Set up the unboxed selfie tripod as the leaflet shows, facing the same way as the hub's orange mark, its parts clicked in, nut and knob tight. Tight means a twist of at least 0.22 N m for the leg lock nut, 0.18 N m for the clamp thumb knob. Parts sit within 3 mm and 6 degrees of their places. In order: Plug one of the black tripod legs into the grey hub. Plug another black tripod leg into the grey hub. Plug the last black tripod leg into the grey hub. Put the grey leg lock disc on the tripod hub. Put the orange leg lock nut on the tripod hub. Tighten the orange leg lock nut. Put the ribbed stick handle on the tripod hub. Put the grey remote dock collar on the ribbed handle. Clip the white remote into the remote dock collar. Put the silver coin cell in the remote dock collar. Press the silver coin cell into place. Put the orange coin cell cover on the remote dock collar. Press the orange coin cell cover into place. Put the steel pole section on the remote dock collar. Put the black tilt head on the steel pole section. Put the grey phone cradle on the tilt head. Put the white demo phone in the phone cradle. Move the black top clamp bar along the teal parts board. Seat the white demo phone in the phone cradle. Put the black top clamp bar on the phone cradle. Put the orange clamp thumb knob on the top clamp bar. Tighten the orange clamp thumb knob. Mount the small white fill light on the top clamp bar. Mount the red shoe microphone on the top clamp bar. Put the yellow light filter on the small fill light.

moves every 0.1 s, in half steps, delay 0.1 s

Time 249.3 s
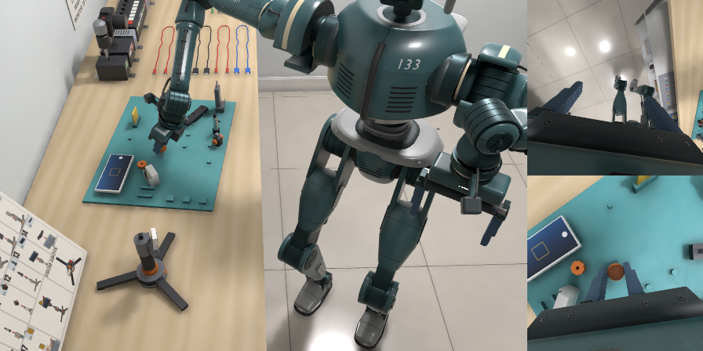C545 R421751519474596514543498590030e459648563 L576668379500600499415500553110e650626389

R502504500471502441500
R504504496471500439500
R506504496469500437500
R506502494469500437500
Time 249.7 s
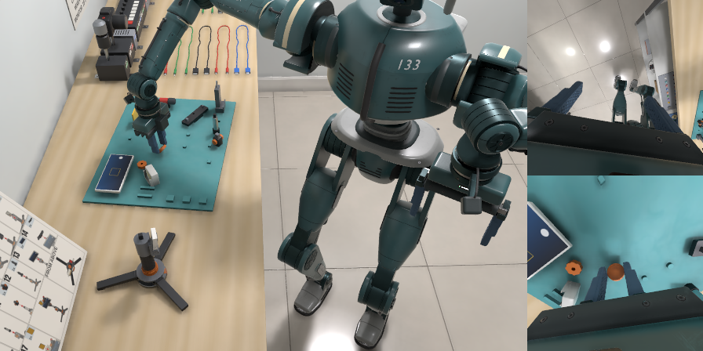C545 R421751519512599496544498590030e457650561 L576668379500600499415500553110e650626389

R504502496469500441500
R502502496472500445500
R500500496478500455500
R500498496483500469500
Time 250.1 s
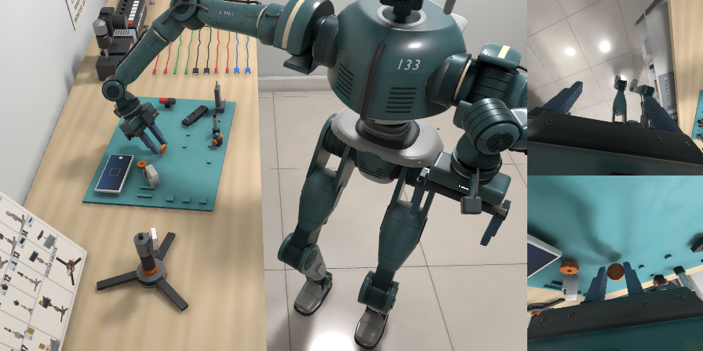C545 R422752518556579474543499590030e448664544 L576668379500600499415500553110e650626389

R500500500491502484500
R500500500
R500500500
hold
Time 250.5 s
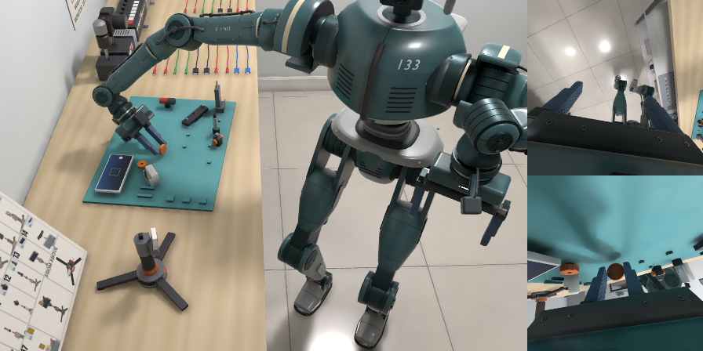C545 R422752518564571469544500590030e447669539 L576668379500600499415500553110e650626389

hold
R500502500
R500506500
R500508500
R500508500
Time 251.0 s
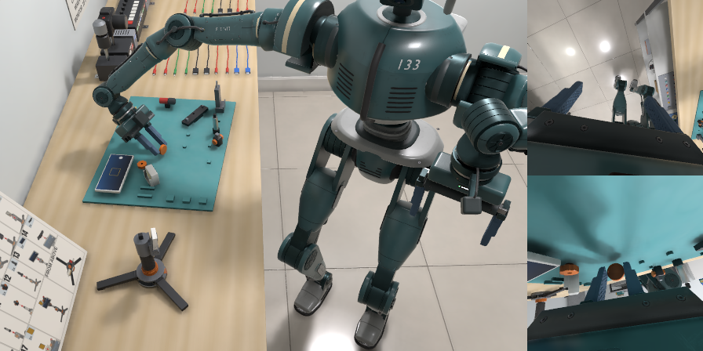C545 R422752518564571470544499590030e447669539 L576668379500600499415500553110e650626389

R500508500
R500510500
R500510500
R500500500
